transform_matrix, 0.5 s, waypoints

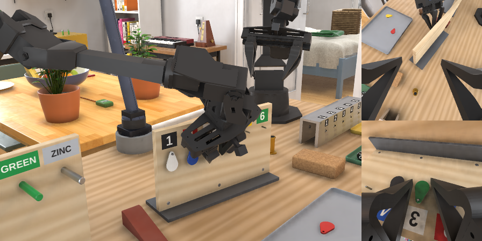R 340 -39 100, -54 30 -79, -11 -95 -28, 30. L 303 157 215, 26 -60 -76, -88 -47 7, 66. Camera 847 -529 402, -74 60 -32, 64 77 -3
right matrix: 0.838 -0.109 -0.535 0.340 0.065 -0.953 0.296 -0.039 -0.542 -0.283 -0.791 0.100; gripper: 0.030
left matrix: 0.399 -0.880 0.259 0.303 -0.651 -0.471 -0.596 0.157 0.646 0.069 -0.760 0.215; gripper: 0.066

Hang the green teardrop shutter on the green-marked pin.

right matrix: 0.842 -0.097 -0.530 0.337 0.075 -0.953 0.293 -0.039 -0.533 -0.287 -0.796 0.100; gripper: 0.031
left matrix: 0.400 -0.879 0.259 0.303 -0.650 -0.471 -0.596 0.157 0.646 0.070 -0.760 0.215
